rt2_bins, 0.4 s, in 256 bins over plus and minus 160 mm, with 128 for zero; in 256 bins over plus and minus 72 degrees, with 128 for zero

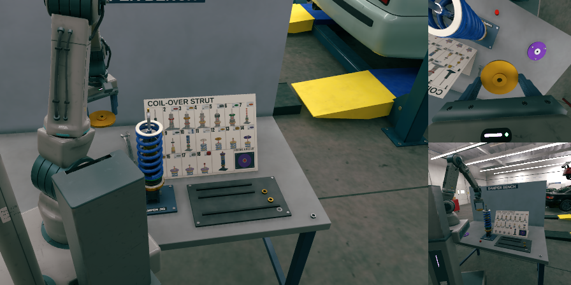R 363 -217 327, 0 0 -100, -4 100 0, 83. Base. Camera -647 177 1053, 60 -51 -62, -61 -79 6

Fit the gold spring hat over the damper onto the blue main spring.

0 90 109 185 128 128 119 73 128 128 128
